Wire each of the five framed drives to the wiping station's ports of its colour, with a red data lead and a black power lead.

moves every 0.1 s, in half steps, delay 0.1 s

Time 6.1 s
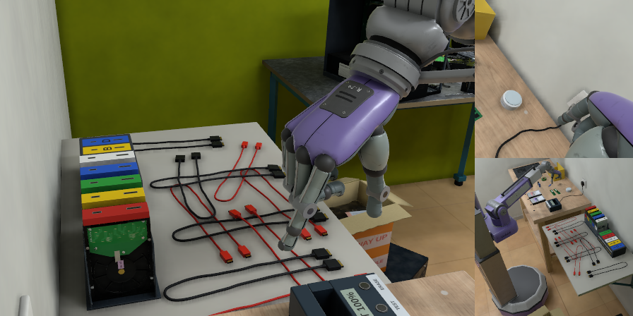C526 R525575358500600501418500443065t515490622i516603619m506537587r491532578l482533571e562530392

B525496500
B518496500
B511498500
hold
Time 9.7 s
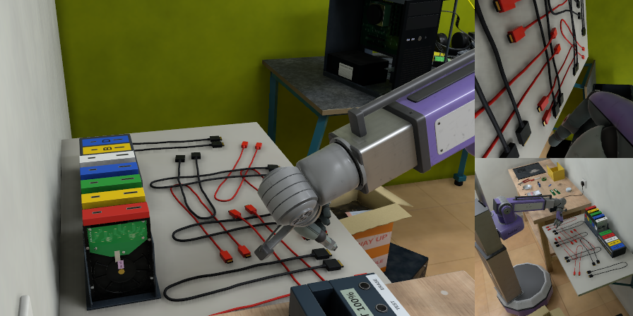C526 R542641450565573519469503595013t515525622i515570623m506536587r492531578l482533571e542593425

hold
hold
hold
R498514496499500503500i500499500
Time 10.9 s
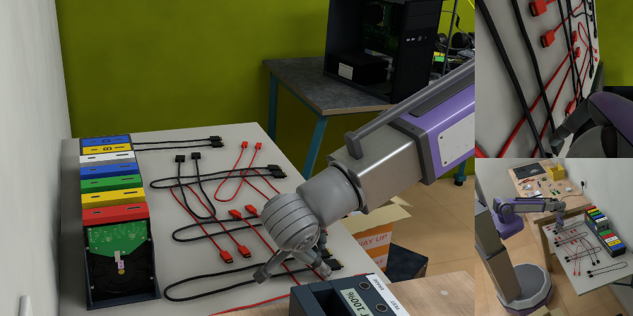C526 R540653448561577518467504594015t515523622i515571623m506536587r492531578l482533571e543600424

R504500503
R509500505
R517500508
R521498508
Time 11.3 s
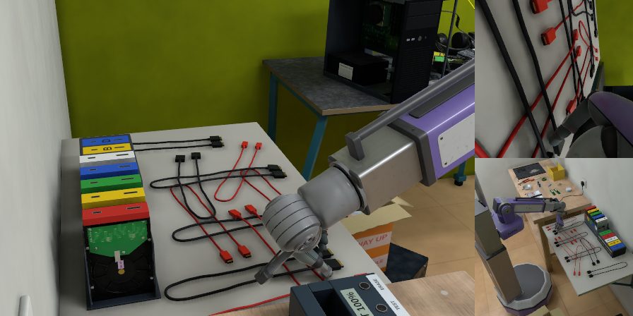C526 R541653448561577517467504594015t515523622i515571623m506536587r492531578l482533571e543601424

R521498508
R513504505
R506508504
R501506502
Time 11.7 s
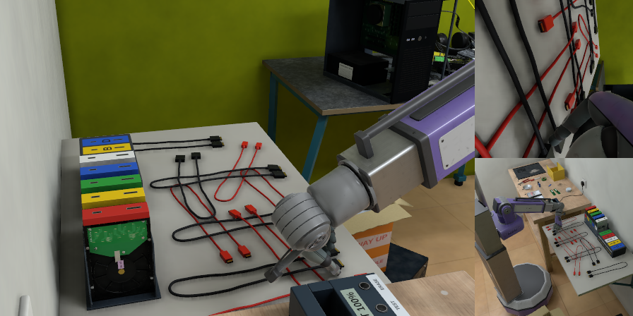C526 R545653450561577518467504594015t515523622i515571623m506536587r492531578l482533571e547601425

hold
hold
Rt500504500i501493499
Rt500506500i501492499
hold
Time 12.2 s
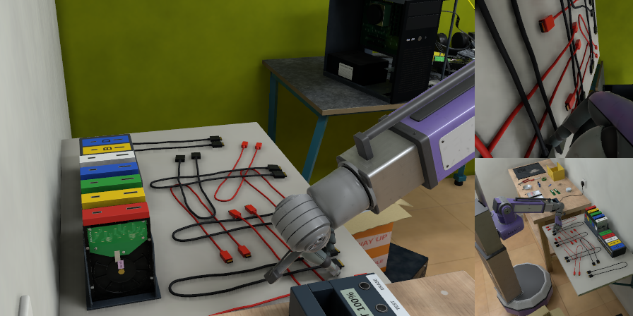C526 R545654450561577518467504594013t515525622i515570623m506536587r492531578l482533571e547601425

Rt500505500i500496500
Rt500505500
Ri501496500
Rt501500500i501494500
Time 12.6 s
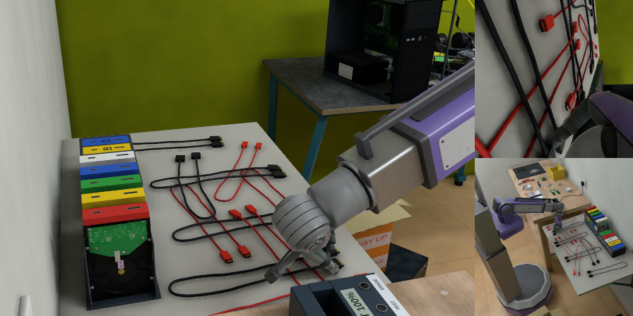C526 R545654450561577518467504594007t514530622i515568623m506536587r492531578l482533571e547601425

Rt501505498i501493499m500500499l501500500
Rt502511496i502488498m500499496r500499496l501499497
Rt502516494i502483496m500498496l502499496
Rt502514495m500498496r500499496
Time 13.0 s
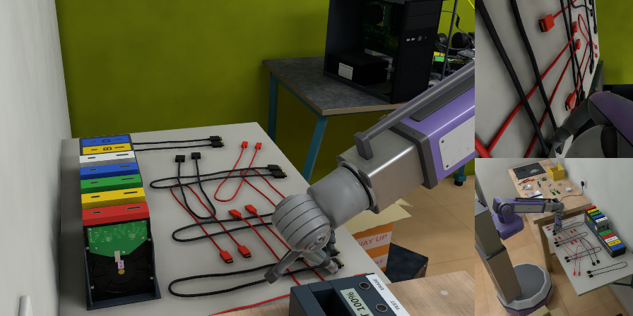C526 R545654450561577518467504594004t515532621i515567623m506535585r492531576l482532569e547601426

Rm500498496r500499496l502499496
R500500500m500498496r500499496l501499496
R500494500m500499496r500499496l501499496
R500486500m501499496r500499496l501499496
R500476500t501509498i502489498m501499496r500499496l501500496
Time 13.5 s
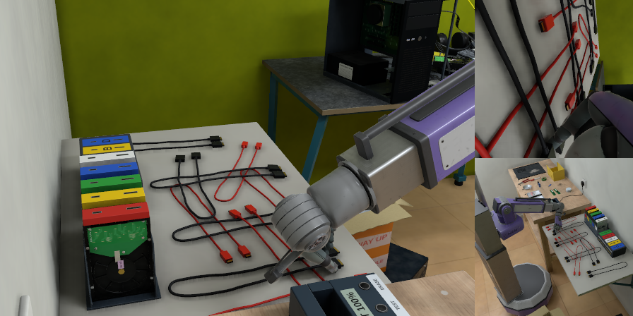C526 R545654450561577518467504594002t515532621i515566623m506533580r492530572l483531564e547601426

R500466500t500505499i501493499m500499496r500499496
R500456500m500500496r500500496
R501460502l500501500
R501478502t501507498
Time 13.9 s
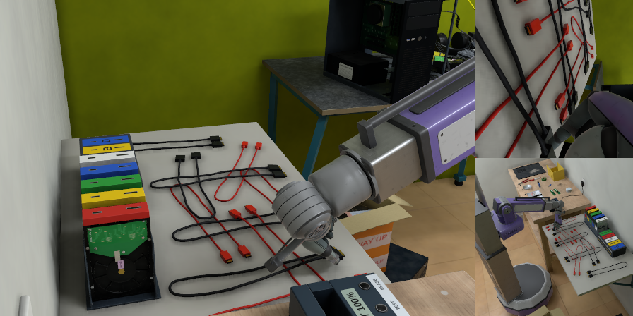C526 R544647449561578517468504594003t514531622i515566623m507532575r492529568l484530559e547596426

hold
hold
hold
R492474511498500501500t501508498i501493499
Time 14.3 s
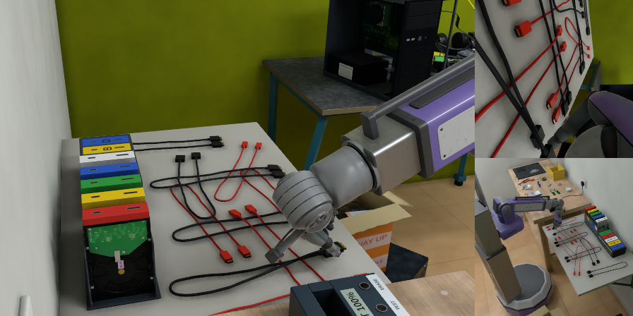C526 R545645450561577517467504594003t514531622i515566623m507533573r492529567l483531559e547593426

R484448523492500502500i501492499m500500499r499501498
R467440538472500498500t501509497
R455452545452500496500t501511496i501491498m500500498r500500497l501500500
R447464547438498494500t502509497i501493499m500500498l501500499
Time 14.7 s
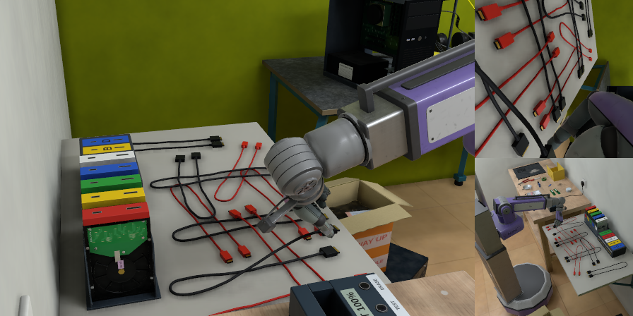C526 R540636454561579508468516593003t514531622i516565623m507533573r492529566l483531558e545585431

R447472543434494496500
R439474544434486500500t501507498
R428474549435480508500l500500501
R417474554438476514500t501510497i501490498
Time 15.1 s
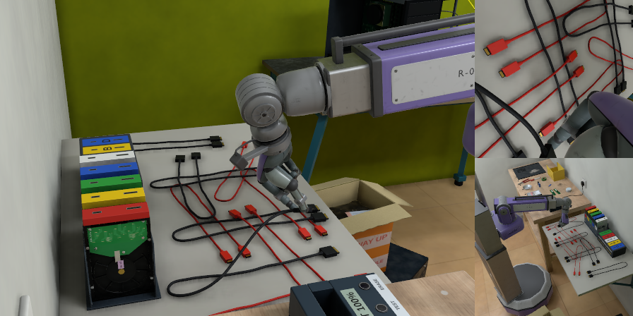C526 R529630462563574477463555575003t515531622i516566623m507533571r492529565l483531557e536574454

R415476553442474518500t501512496i501488498
R408476554446470526500t501514495i501486497m500500499r499500498l501500500
R405478556449468533500t501516495i502485497
R402480555453466537500t502518494i503483496
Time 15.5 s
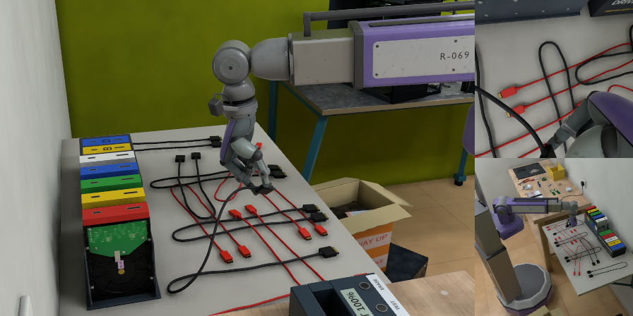C526 R514626471561570462446571545003t515531622i515565623m507533571r492529565l483531557e526568478

R403482552459466539500
R400484551463466544500t503519493
R398486550468468548500
R395490549471470551500
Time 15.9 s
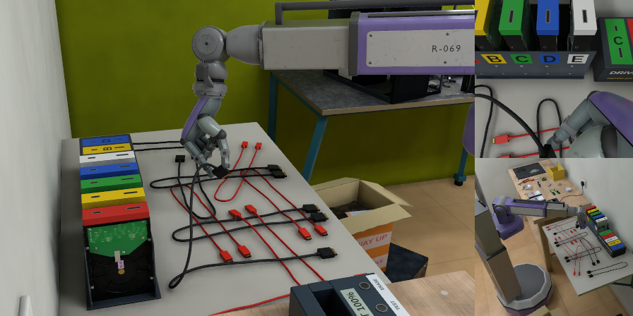C526 R491622483550573454419559505003t515531622i516565623m507533570r492529564l483531557e515567499

R398492546476472553500
R403494543480472556500
R410498538483474557500
R408502539485480553500
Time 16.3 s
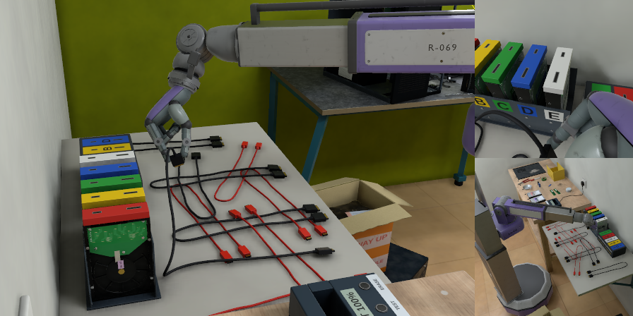C526 R473620491535580451406530483002t515531622i516565623m507533570r492529564l483531557e506571516

R404508536489486543500
R409516532492492526500
R422522523497496512500
R444528513
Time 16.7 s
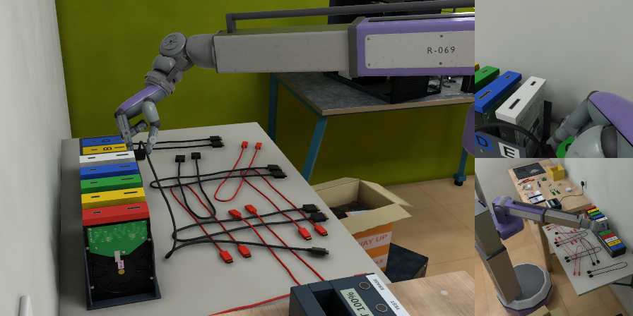C526 R452622500516583447405500470002t515531622i516565623m507533570r492529564l483531557e495578527

R466528507
R483520501
Rt503513496i501489498
Rt503508498i500493499
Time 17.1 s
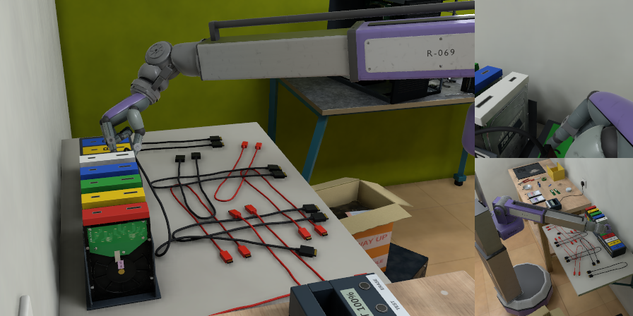C526 R445627502516583447405499470003t515531622i516565623m507533570r492529564l483531557e487583530

hold
Rt501509497i500494499m500500501
Rl501500501
hold
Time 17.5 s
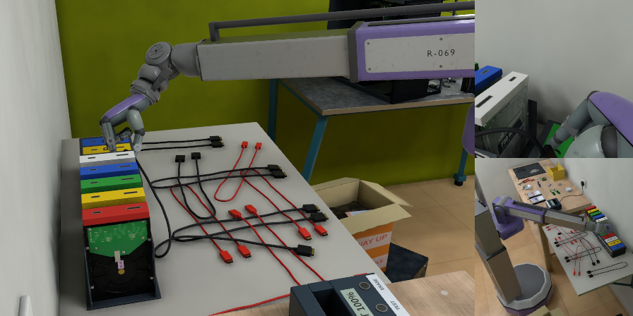C526 R445627501515583447405499470004t516530622i516565623m507533570r492529564l483531557e487583530

R504496498
hold
hold
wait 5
B498494500
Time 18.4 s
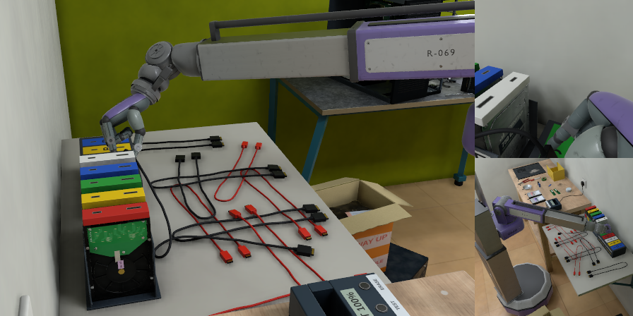C526 R446627501515583447405499470003t515531622i515565623m507533571r492529564l483531557e487583530

B494485500
B491479500
B493484500
hold
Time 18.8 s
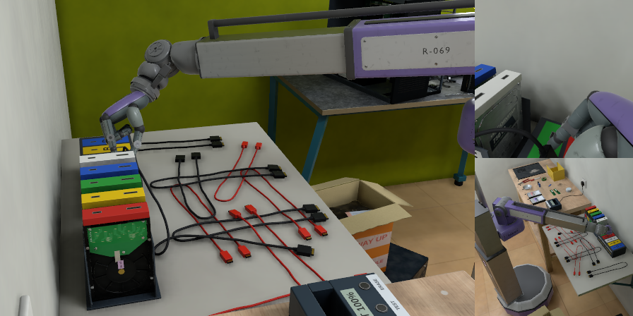C526 R444627506515584447405499470003t515531622i515565623m507533571r492529564l483531557e486583535

hold
hold
hold
hold
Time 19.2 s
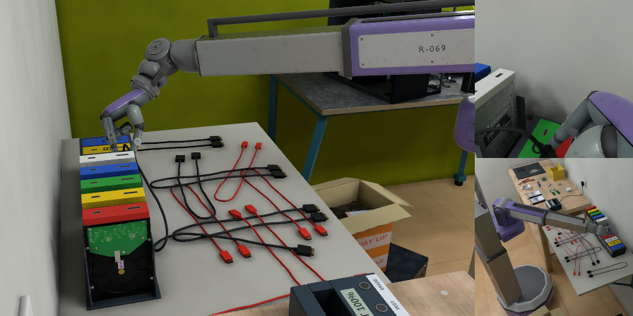C526 R444626508515584447405499470003t515531622i515565623m507533571r492529564l483531557e485583537

hold
hold
R505496482487500495500
R507494468473500490500
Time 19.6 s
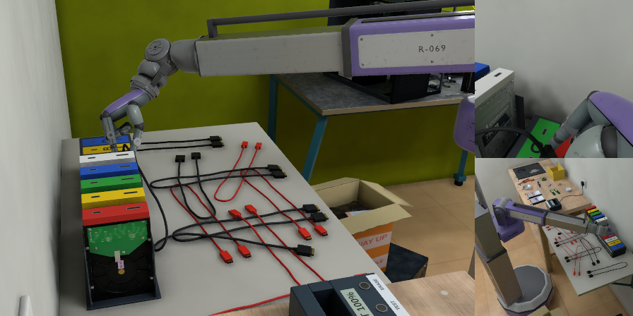C526 R444627508515583447405499470003t515531622i515565623m507533571r492529564l483531557e485583537

R507500463470498488500
R506504471476498491500
R503504483487500495500
hold
